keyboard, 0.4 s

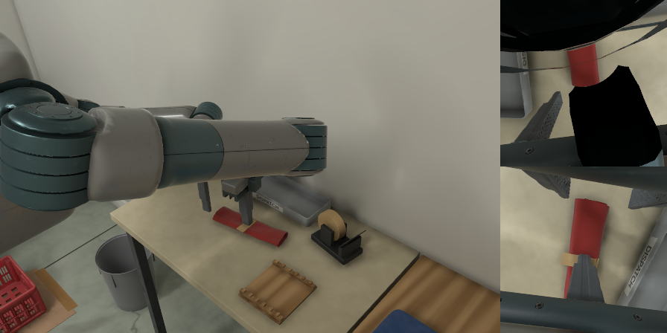R -62 887 989, 0 100 0, 56 0 83, 0. L -147 859 1054, 0 100 -1, -56 -1 -83, 80. Base. Camera 916, -4 58 81, 100 6 0

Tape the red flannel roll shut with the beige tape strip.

R> d13 w19
